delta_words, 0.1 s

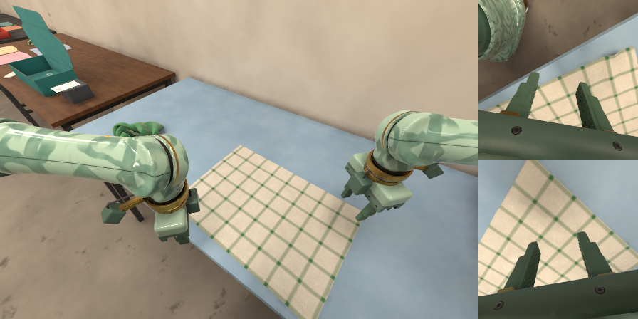R 268 401 254, 1 100 6, 21 5 -98, 50. L -120 403 202, -2 100 7, -21 -7 97, 49. Base. Head 0 45. Camera 545, 0 71 71, 100 0 0

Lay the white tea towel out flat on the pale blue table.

R left 17 down 12 away 37 tipnear 1 ccw 7 L right 18 down 11 away 4 tipnear 1 ccw 7 B500500500
